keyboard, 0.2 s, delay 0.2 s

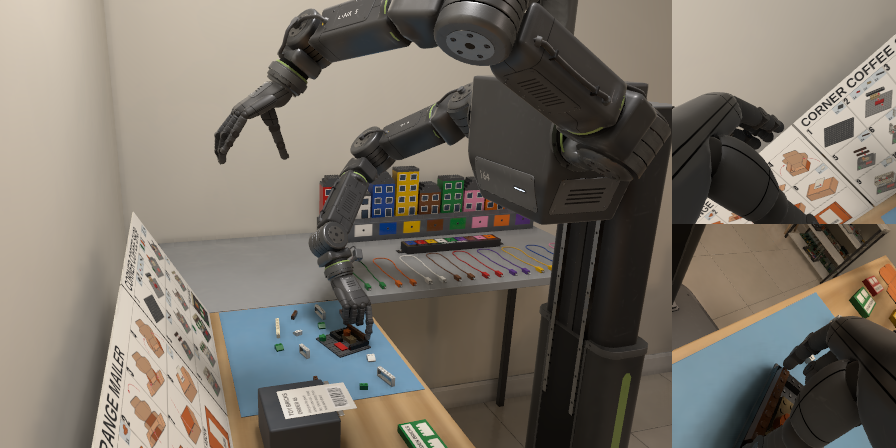R 55 581 1154, 1 100 0, 56 -1 -83, 47, tips 13 -3 105, 13 77 105, 5 38 53, -9 35 47, -18 35 43. L -129 163 920, 0 100 0, 96 0 27, 81, tips 13 10 103, 18 -89 104, 3 -90 105, -11 -90 102, -24 -88 86. Base. Camera 1412, 0 29 96, 100 -1 0

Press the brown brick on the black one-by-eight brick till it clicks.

R> r1 z4 middle 0 0 2 ring 0 0 3 little -1 0 1
